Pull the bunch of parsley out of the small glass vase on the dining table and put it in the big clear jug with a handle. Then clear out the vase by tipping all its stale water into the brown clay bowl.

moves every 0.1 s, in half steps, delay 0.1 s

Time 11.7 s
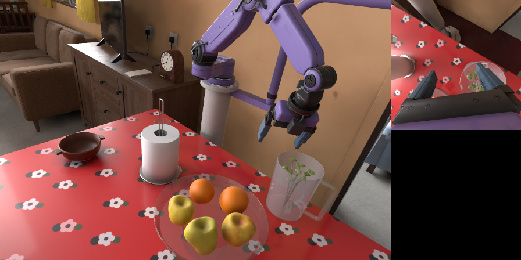C530 R564590396494593536600508495094e539502426

R422536567519468510500
R423534565519468512500
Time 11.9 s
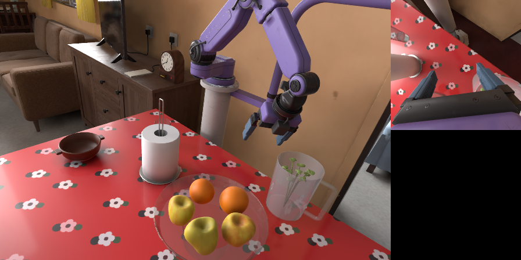C530 R555594404486590541599512507094e537501427

R427532561517470513500
R431530556517470511500
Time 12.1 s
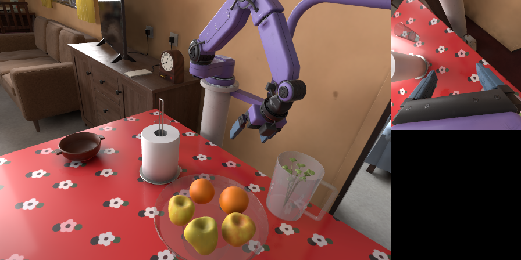C530 R547598411477586545597515521094e536501427

R438526552519468510500e500516504
R444522545519468510500
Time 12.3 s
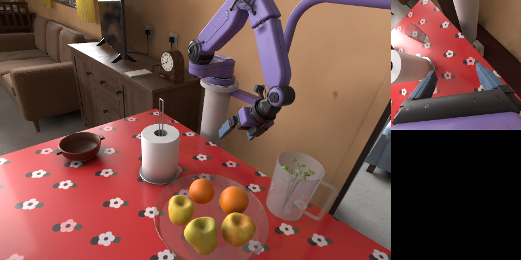C530 R539601418468582548593517532094e536502428

R449520541517470511500
R451522538517470511500
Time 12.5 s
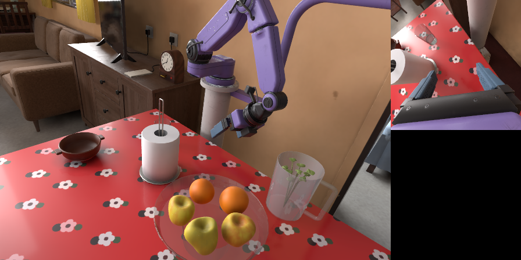C530 R533604423459577549587518545094e536504428

R449522537517470511500
R445522539517468511500
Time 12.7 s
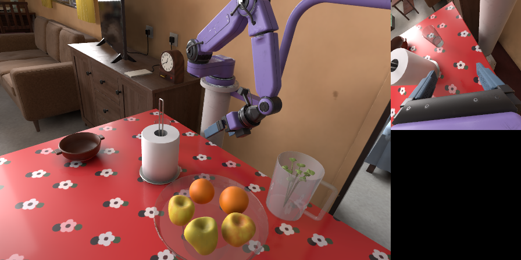C530 R527606427451572549581518556094e538506428

R443524539517468511500
R443524539517470511500
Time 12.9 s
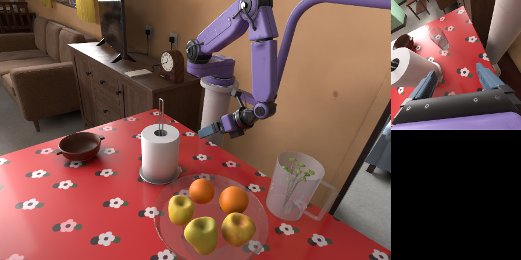C530 R521609432442567547573517567094e540509427

R443524539517470511500
R443524541519470510500
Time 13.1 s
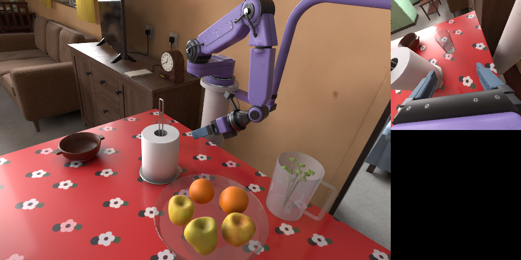C530 R515612436434561544564515576094e542512426

R441526541519470510500
R441526539517470511500
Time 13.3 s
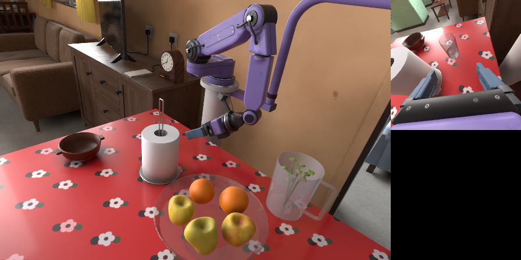C530 R508615441427555540554511584094e545516426

R441524537515470509500
R445524535515472509500
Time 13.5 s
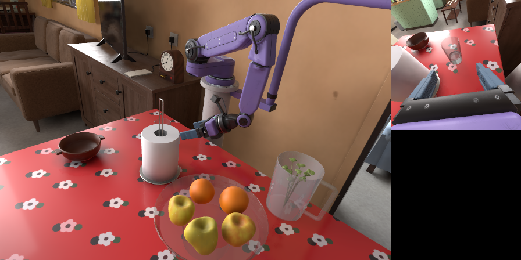C530 R502618445420550534543507590094e548522425

R458518528513478507500
R474512518508486505500e509530511
